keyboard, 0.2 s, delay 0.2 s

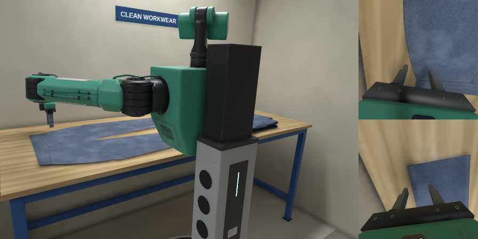R 28 392 1814, 0 100 0, 57 0 -82, 55. L -673 392 1288, 0 100 0, 57 0 -82, 55. Base. Camera 1248, 1 25 97, 100 -5 0

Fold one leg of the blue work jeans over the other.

R> d3 f8 w1 x10 L> a2 f8 s3 x10
